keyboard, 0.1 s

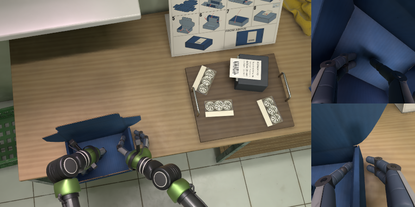R -89 1315 242, -23 61 76, 97 7 24, 30, tips 0 -33 146, 12 15 147, -12 15 147. L -230 1334 153, 0 100 1, 75 -1 66, 30, tips 0 24 145, 12 -23 147, -12 -23 147. Base. Camera 1354, 0 96 27, 100 0 0

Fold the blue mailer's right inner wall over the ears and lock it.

R> x6 index 0 -1 0 middle 0 -1 0 L> z6
